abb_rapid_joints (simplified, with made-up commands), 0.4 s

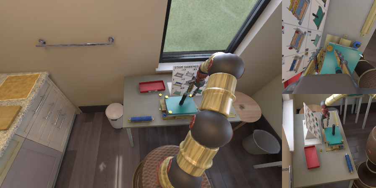R joints 40 32 29 73 1 47 44, 541 -429 128, 0 1 -100, -100 -9 0, 42. Torso joints 267. Base. Camera 49 165 951, 58 -16 -80, -27 -96 0
MoveAbsJ [40.2,31.7,28.9,72.7,0.7,46.6,43.8], v10, fine, tool0;
g_MoveTo 41.8;
Set_torso [267.1];
Set_base [0.0,0.0,0.0];

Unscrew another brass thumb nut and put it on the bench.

MoveAbsJ [40.7,32.6,28.9,72.1,-0.2,46.1,72.1], v40, fine, tool0;
